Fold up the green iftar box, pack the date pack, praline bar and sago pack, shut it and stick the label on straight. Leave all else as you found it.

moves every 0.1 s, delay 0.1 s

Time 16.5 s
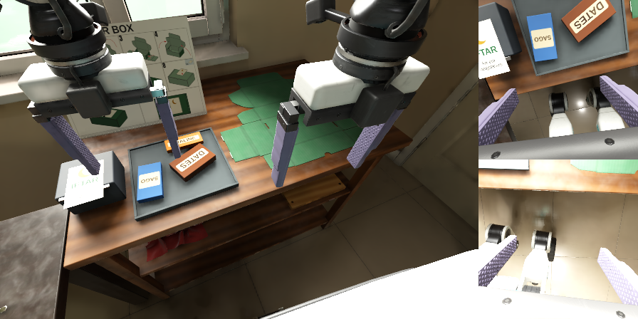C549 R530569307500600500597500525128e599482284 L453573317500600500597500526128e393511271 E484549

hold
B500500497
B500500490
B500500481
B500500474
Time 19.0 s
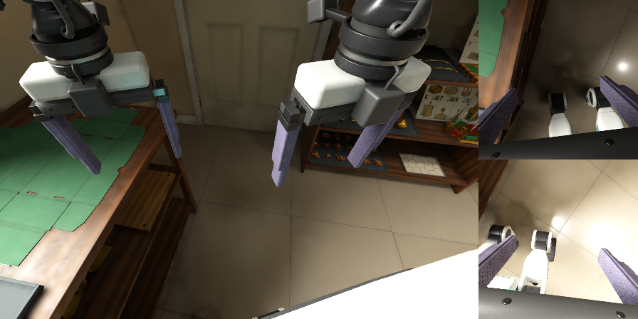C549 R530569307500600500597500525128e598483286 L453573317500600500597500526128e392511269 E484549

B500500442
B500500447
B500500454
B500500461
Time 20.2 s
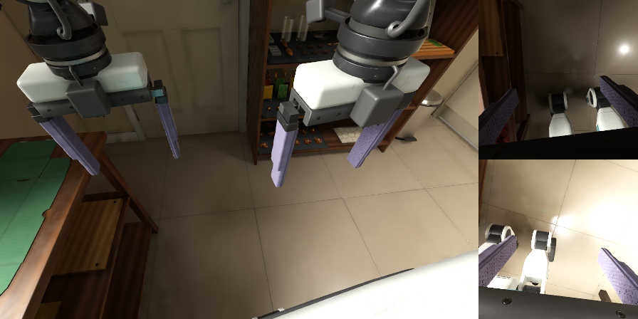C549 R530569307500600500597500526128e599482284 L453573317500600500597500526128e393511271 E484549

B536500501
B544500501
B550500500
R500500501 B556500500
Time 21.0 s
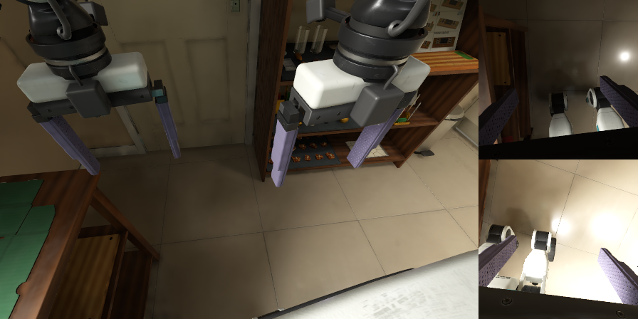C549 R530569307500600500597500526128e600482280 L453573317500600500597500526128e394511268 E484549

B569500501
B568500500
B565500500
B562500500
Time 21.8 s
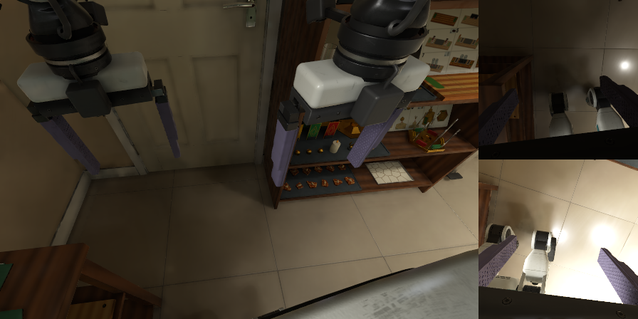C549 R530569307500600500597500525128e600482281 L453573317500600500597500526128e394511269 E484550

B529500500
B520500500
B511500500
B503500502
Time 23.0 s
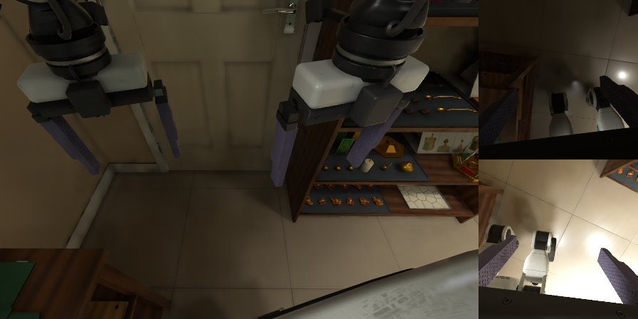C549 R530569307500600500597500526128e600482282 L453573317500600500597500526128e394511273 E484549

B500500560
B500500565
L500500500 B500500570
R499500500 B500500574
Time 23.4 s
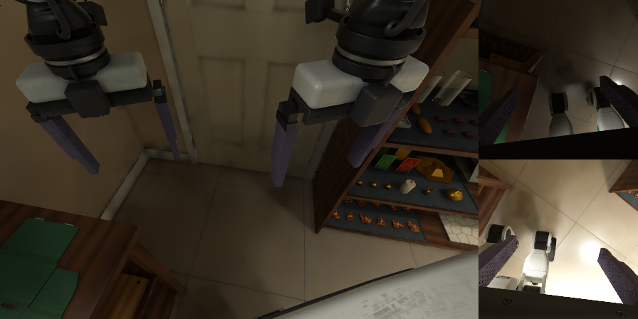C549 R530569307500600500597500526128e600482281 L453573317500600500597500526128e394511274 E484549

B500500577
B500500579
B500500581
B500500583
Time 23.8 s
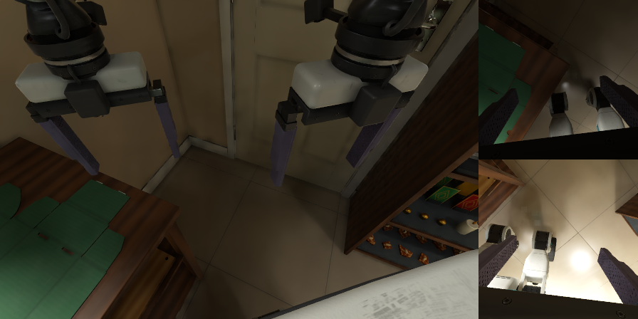C549 R530569307500600500597500526128e600482281 L453573317500600500597500526128e394511274 E484549

B500500584
B500500583
B500500582
B500500581
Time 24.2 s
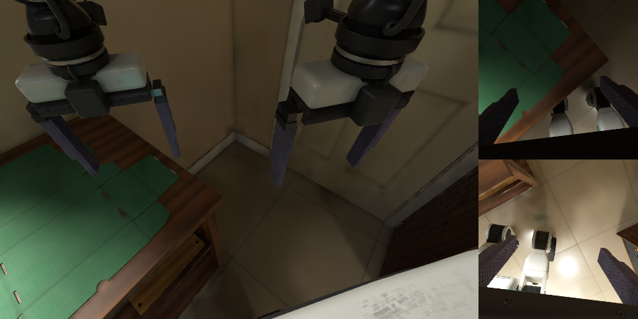C549 R530569307500600500597500526128e601482281 L453573317500600500597500526128e394511274 E484549

B500500579
B500500576
B500500573
B500500569
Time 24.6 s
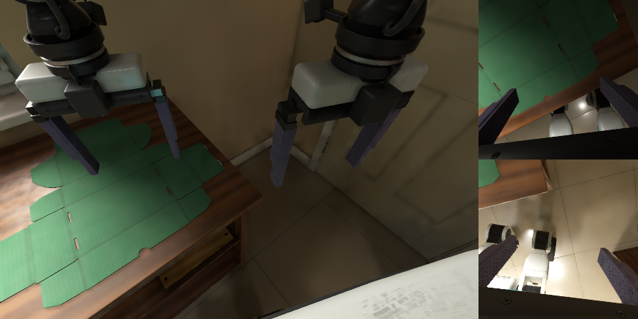C549 R530569307500600500597500526128e600482282 L453573317500600500597500526128e394511274 E484549

B500500564
B500500558
B500500553
R501500500 B500500547
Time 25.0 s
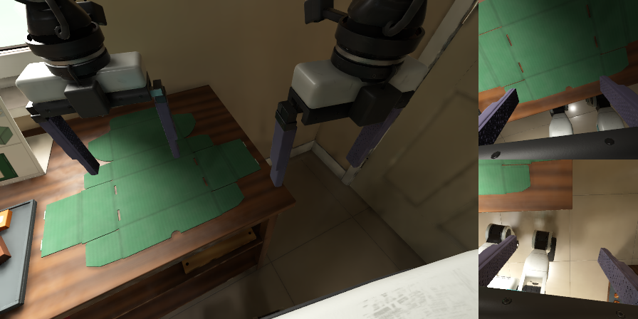C549 R530569307500600500597500526128e600482282 L453573317500600500597500526128e394511273 E484549

B500500540
B500500533
B500500526
B500500519
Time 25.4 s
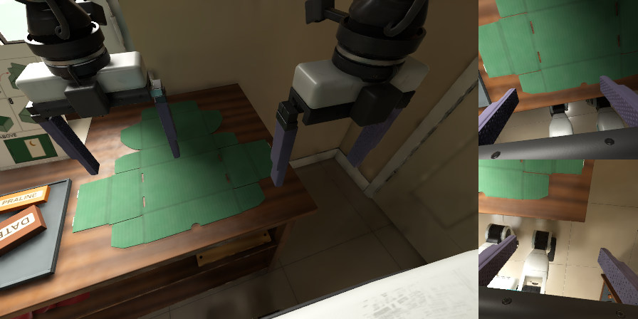C549 R530569307500600500597500526128e599482283 L453573317500600500597500526128e393511272 E484549

L501500500 B500500512
R501500500
hold
hold
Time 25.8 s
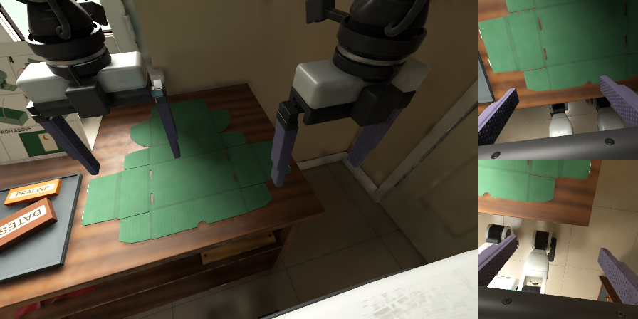C549 R530569307500600500597500525128e599482284 L453573317500600500597500526128e393511271 E484549

hold
hold
E510499
E536497
E568495
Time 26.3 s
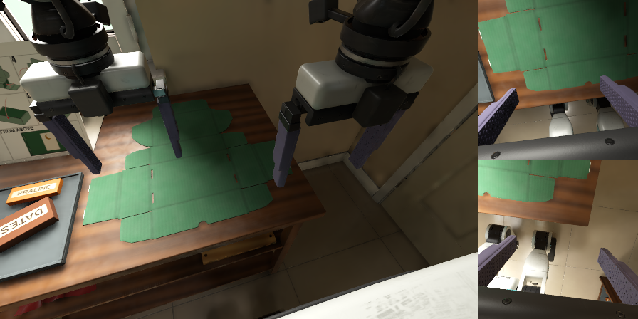C549 R531569306500600500597500523128e600482282 L455573318500600500597500524128e394511274 E485549

E595493
E604492
E593493
E563495
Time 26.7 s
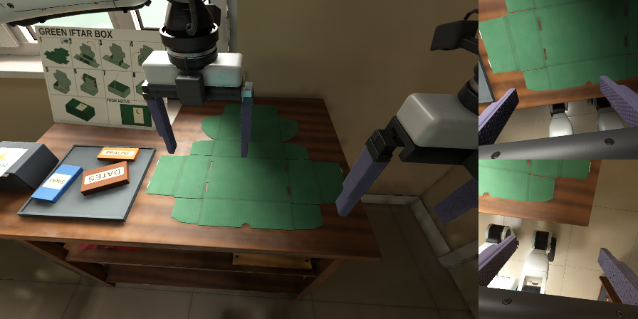C547 R556570287500600500599500485128e610483239 L489574327500600500599500485128e416511309 E507548

hold
hold
hold
hold
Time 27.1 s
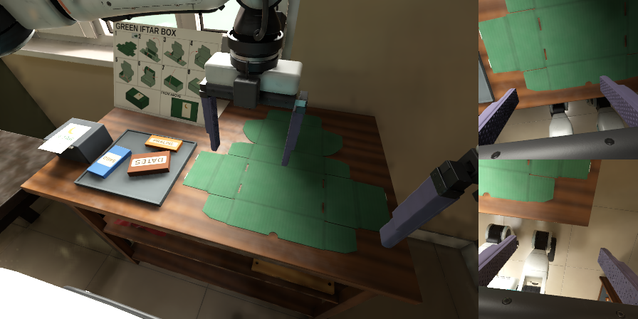C546 R564570277500600500595500469128e609483221 L504574327500600500595500470128e429512321 E517547

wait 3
L501500499
L502501496498499499500
L505502492496497497500
L508503488493495495500
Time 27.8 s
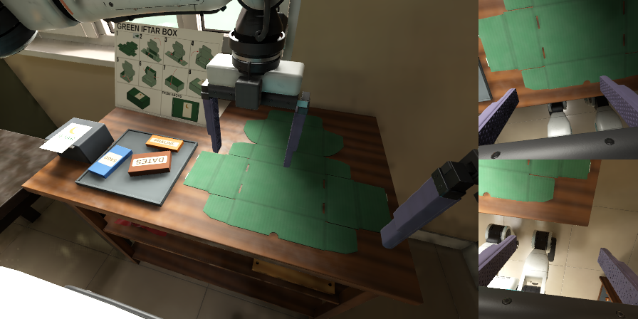C546 R564570277500600500595500469128e609483221 L505574326501600498596498471128e429512321 E517547

L510502482490494493500e494506501
L513501477488492492500e492505500
L516499473485490491500e491506500
L520496470482488490500e491510501
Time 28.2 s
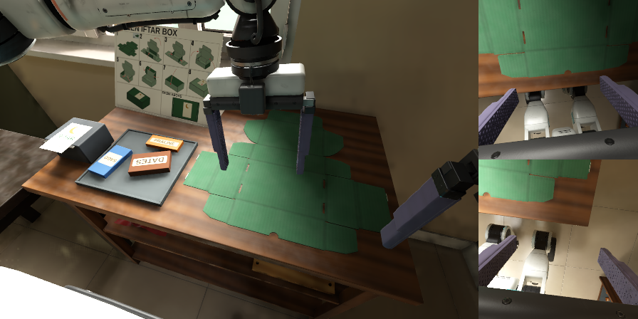C546 R564570277500600500595500469128e609483221 L510575317512598483597485482128e427514322 E517547

L522491469479485489500e489512501
L524486468476483489500e487514501
L525479468472481489500e486514500
L527472470469479489500e484515499
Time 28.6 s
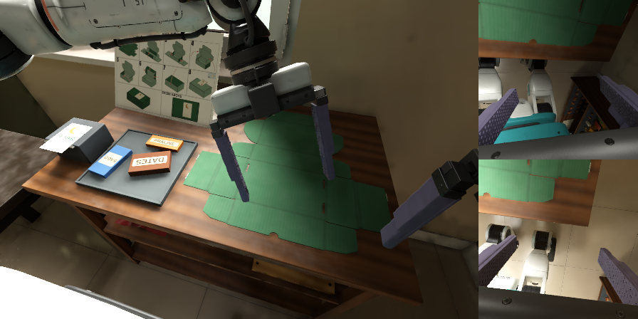C546 R564570277500600500595500469128e609483220 L519570303534584458594469514128e423519322 E517547

L528464476466477490500e485517499
L527456484462475491500e483519498
L525451495459473493500e483520497
L522448507455473495500e480518495
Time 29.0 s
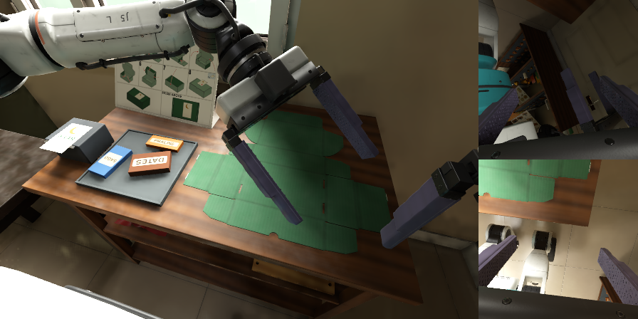C546 R564570277500600500595500469128e609483221 L531553294562550439576478561128e416525322 E517547

L519448521452472496500e480520494
Re500499499 L515450535449472497500e480520493
L508456549446473498500e479519492
L501467562443473499500e479518490
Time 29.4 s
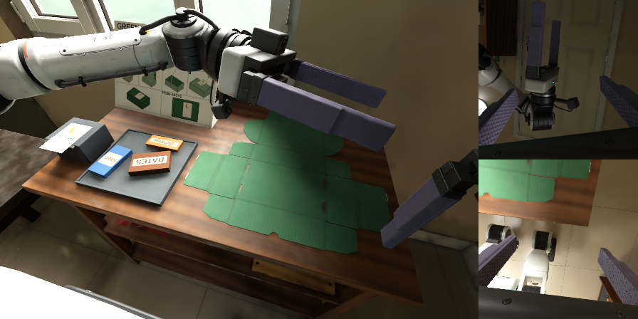C546 R564570277500600500595500469128e609483220 L539531305587505452544533583128e408533320 E517547

L495480571441474500500
L492494577439474501500
L493508575440476502500
L499517563445478503500
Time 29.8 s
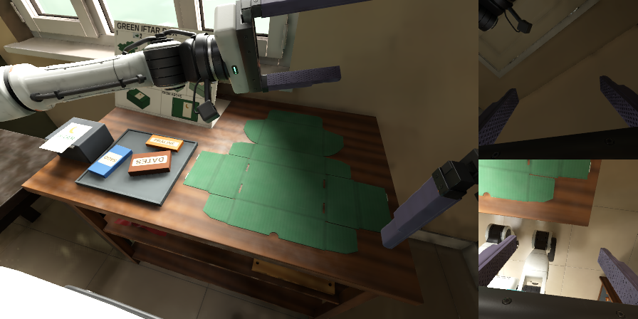C546 R564570277500600500595500469128e609483220 L537525336599484496516592535128e400539315 E517547

L508521548453481504500
L515523532459483505500
L517525522463485507500
L513527515466485508500
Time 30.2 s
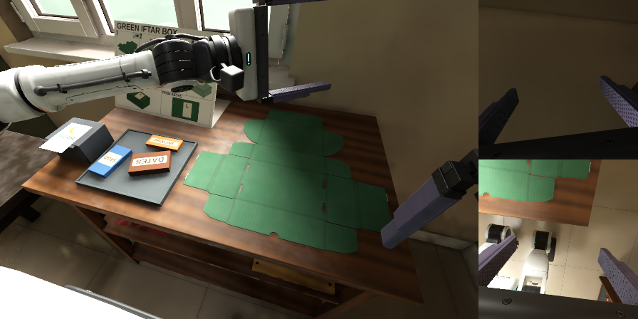C546 R564570277500600500595500469128e609483220 L541534355596501530508595470128e403541317 E517547

L506530513469483509500
L497533513470482510500
L488534514472480510500
L479533514474478509500
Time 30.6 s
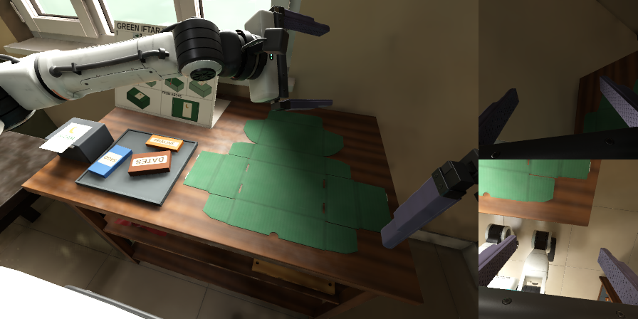C546 R564570277500600500595500469128e609483220 L542548361584532545509572431128e411538321 E517547

L470533513475476509500
L462533511474475509500
L454533507473473508500
L447533501472472506500
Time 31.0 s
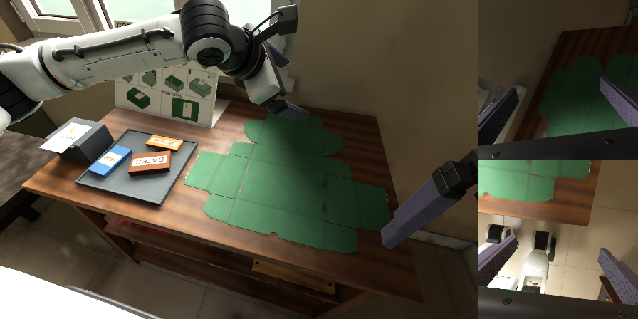C546 R564570277500600500595500469128e609483220 L528562366560561552530543415128e415535322 E517547

L440533495471470505500
L437531488470470505500e484506494
L437528482470471504500
L440524477472473504500
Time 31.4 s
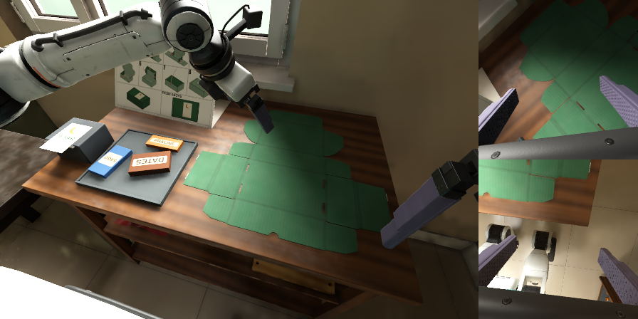C546 R564570277500600500595500469128e609483220 L503576363533585540565510424128e410536320 E517547

L446518474474475505500
L453512473477478505500
L460508474481482504500e486504492
L467505477484485504500e490505494
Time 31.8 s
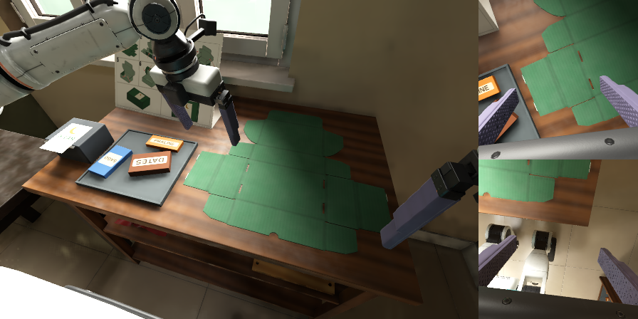C546 R564570277500600500595500469128e609483220 L480583352517597515587492452128e402537317 E517547

L473502480486488504500
L479501484489491503500
L486500489493494502500
L491500493496496502500
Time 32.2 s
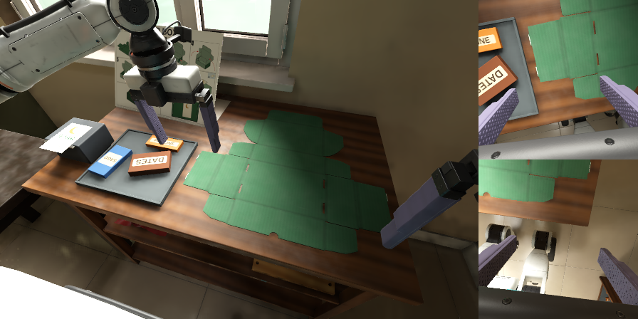C546 R564570277500600500595500469128e609483220 L469584344511599500594489469128e397539314 E517547

L496500497498498501500
hold
hold
hold
R501500500
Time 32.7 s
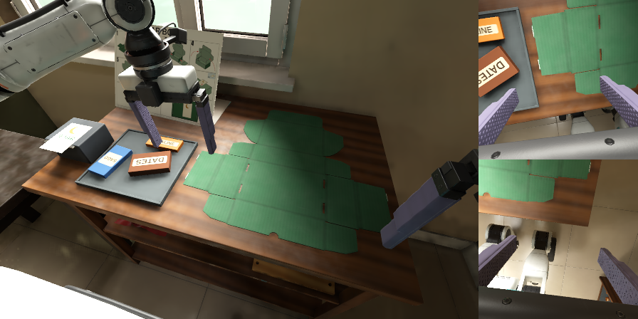C546 R564570277500600500595500469128e609483220 L468584343510599497595489472128e396538313 E517547

R503499501500501500500
R506498502501502500500
R509496502502504500500
R513495503503505501500e503502486
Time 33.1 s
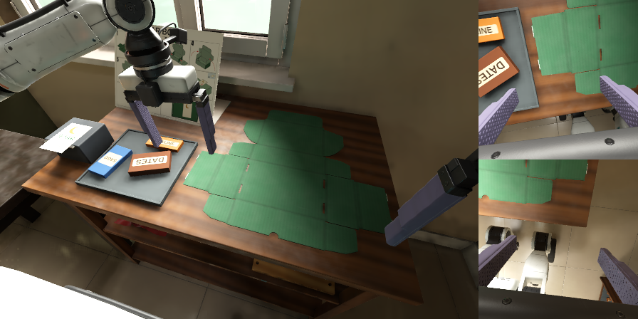C546 R565569278500600501594500467128e610483220 L468584343510599497595490472128e396538313 E517547

R517494504503507501500e503502483
R520493504504508501500e505504481
R523492503504509501500e506506478
R525492502504509502500e507508476
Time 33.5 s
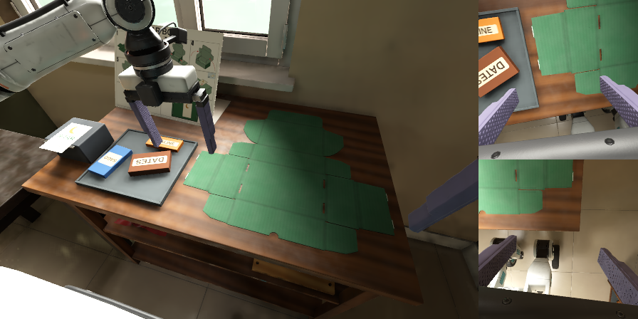C546 R573566279498600507590504457128e612485212 L468584343510599497595489472128e396538313 E517547

R527492502505510503500e507511474
R528492501505511504500e508513473
R528494500505511504500e508516473
R528496499505511505500e508520474
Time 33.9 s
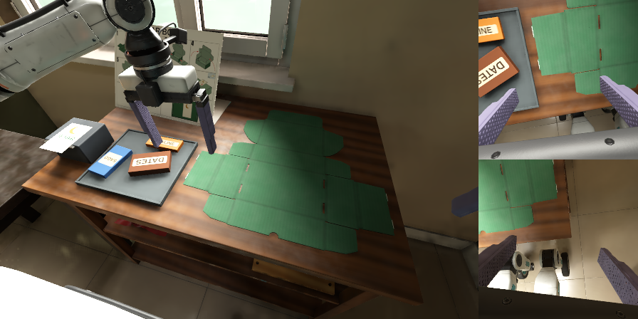C546 R585563279494599515582513444128e615490201 L468584343510599497595489472128e396539313 E517547

R527498498505510506500e509524475
R524501498505509508500e509526477
R521504499505509508500e509529480
R517507500504508509500e509531485
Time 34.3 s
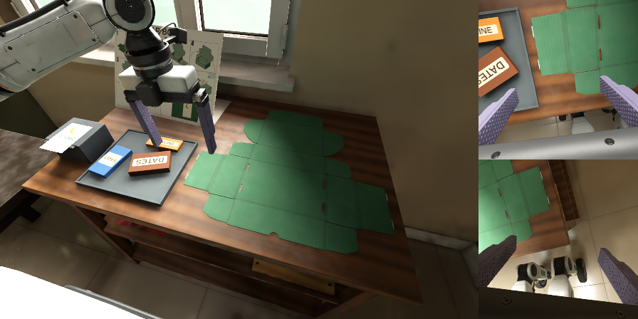C546 R596563279486596524571527435128e619501190 L468584343510599497595489472128e396538313 E517547

R513510502504506510500e509534490
R509513504503503510500e510536495
R503515506503501509500e510537502
R497517509502500509500e510537507
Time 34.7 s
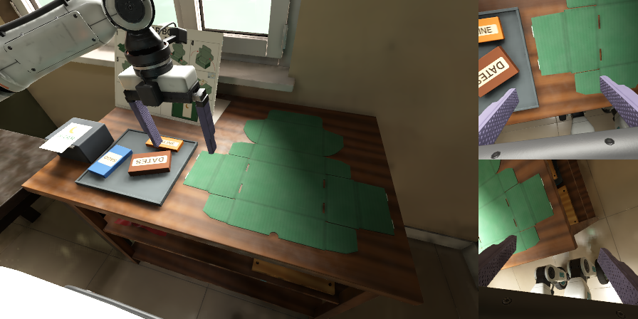C546 R601567280473591532561541432128e623517185 L468583343510599497595489472128e396539313 E517547

R492517513501498509500e510535513
R487517515501496508500e509531519
R483516517500494507500e507530522
R479514518500492505500
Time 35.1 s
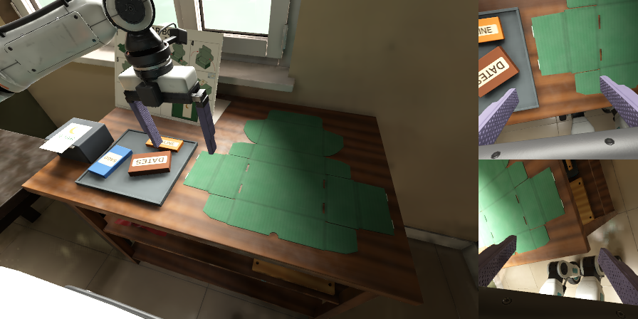C546 R597574286460586532557551436128e627531190 L468584343510599497595490472128e396538313 E517547

R477513519500491503500e505525533
R476512520499490501500e504512534 L500501500
R476510519499490499500e503500534
R476509517499489498500e501497535
